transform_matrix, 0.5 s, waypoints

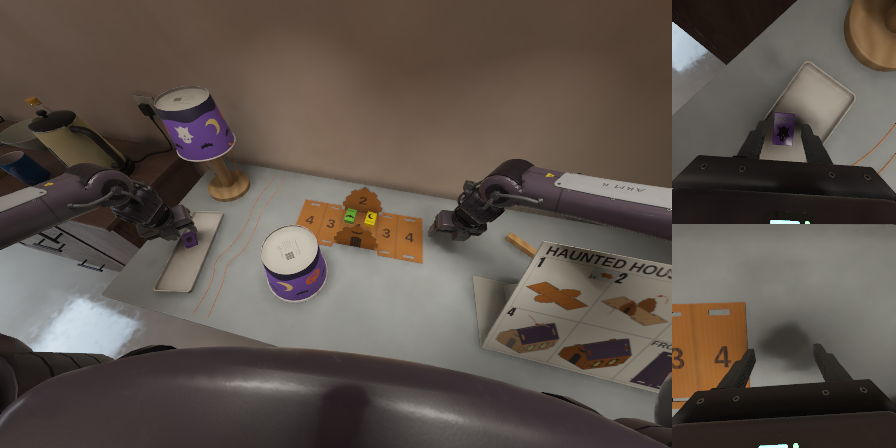R 532 -287 41, 26 -5 -96, -5 -100 4, 80. L 447 504 52, 26 19 -95, 57 -82 -1, 48. Base. Camera 127 9 616, 58 6 -81, 10 -99 0
right matrix: 0.965 -0.052 0.258 0.532 -0.040 -0.998 -0.048 -0.287 0.260 0.036 -0.965 0.041; gripper: 0.080
left matrix: 0.779 0.569 0.265 0.447 0.535 -0.823 0.192 0.504 0.327 -0.008 -0.945 0.052; gripper: 0.048
base: 0.000 0.000 0.000

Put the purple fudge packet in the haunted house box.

right matrix: 0.965 -0.051 0.258 0.532 -0.040 -0.998 -0.048 -0.287 0.260 0.036 -0.965 0.041
left matrix: 0.779 0.568 0.264 0.448 0.536 -0.823 0.190 0.504 0.325 -0.007 -0.946 0.030; gripper: 0.039
